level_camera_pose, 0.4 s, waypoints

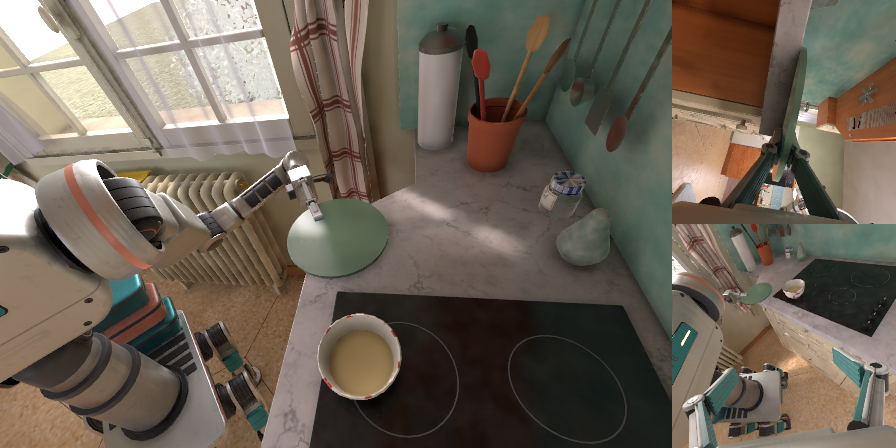R -503 272 -117, 51 66 55, 66 10 -74, 144. L -145 558 570, 34 0 -94, 0 -100 0, 8. Camera 556, -12 71 69, 99 17 0
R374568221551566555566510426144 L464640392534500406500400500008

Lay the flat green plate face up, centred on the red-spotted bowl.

L470613373531496405498400504000
